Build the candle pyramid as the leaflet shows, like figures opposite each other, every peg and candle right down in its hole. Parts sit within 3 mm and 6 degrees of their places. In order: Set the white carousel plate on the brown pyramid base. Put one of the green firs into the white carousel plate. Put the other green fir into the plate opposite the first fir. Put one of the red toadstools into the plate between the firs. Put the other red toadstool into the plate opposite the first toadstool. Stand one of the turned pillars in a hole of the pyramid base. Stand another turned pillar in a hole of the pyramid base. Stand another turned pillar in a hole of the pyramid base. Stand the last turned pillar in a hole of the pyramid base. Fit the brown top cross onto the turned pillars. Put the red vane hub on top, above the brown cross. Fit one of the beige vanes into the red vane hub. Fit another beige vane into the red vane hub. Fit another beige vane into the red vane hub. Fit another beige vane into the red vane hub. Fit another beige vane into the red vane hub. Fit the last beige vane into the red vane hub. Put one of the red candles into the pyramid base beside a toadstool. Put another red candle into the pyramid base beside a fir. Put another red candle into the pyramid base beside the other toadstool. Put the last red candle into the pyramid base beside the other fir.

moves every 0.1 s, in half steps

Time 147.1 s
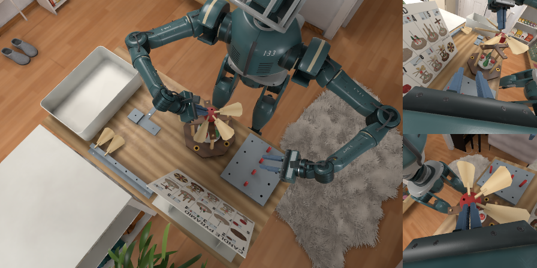C569 R498749369567573514519502402005e432721427 L550752316417547530533500594029e654724346

R503504495499466501500
R501512499500478500500
R500518500500490500500
R500514500
hold
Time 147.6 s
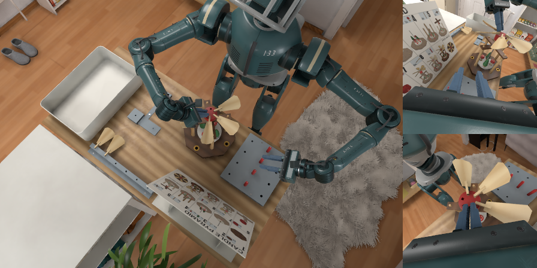C569 R499751368563572528539501408005e435722421 L550752316417547530533500594029e654724346

hold
hold
R500506500500500500510
R500506500500500500509
hold
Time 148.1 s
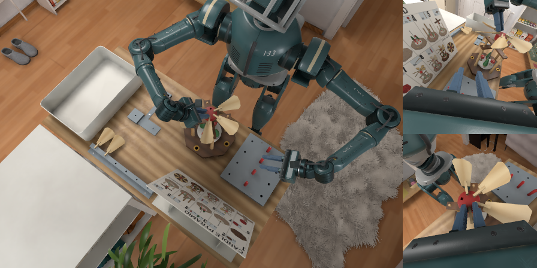C569 R499751368563572528540501408014e435722421 L550752316417547530533500594029e654724346

hold
R499500499
R486486494
R469472490500504500504
R447468491500518500500
R428480497500532500500
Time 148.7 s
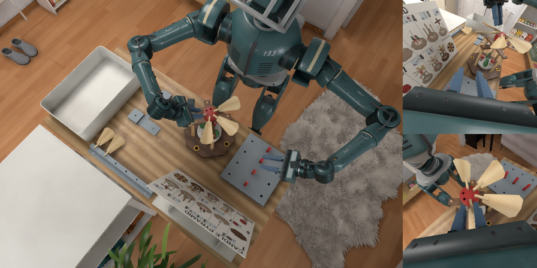C569 R491746366565572523532501405018e434720423 L550752316417547530533500594029e654724346

R416496502499546501500
R413512505499554501500
R416522505500558500500e470502593
R415528501500560500500
R415532495500560500500
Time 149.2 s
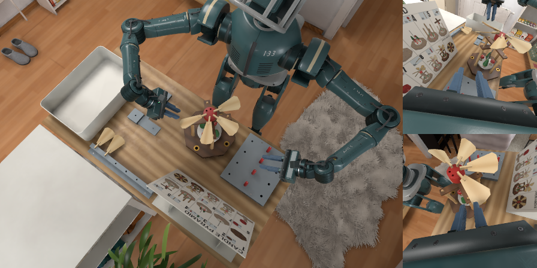C569 R468751366568573488482501402018e426721445 L550752316417547530533500594029e654725346

R416536489500558500500
R419542484500558500500
R419546478499558501500
R419548475499558501500
R419546475497558500500
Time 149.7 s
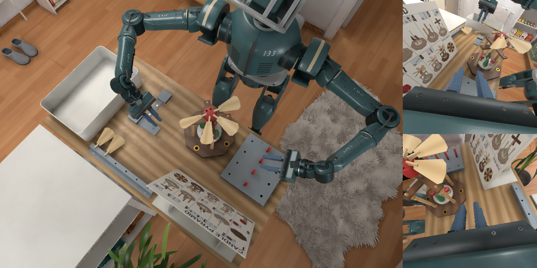C569 R447762361552572455435500424018e425724460 L550751316417547530533500594029e654725346

R416548475499560499500
R416548475500560500500
R418548477499558501500
R416548478499558501500
R415550479500558500500e500498500
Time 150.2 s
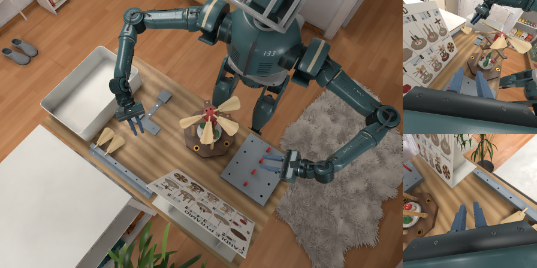C569 R425775355523572434405501468018e425727465 L550752316417547530533500594029e654725346

R415546479500560500500
R416546481499560501500
R416548481499558501500
R417546482499558501500
R415546482499560501500
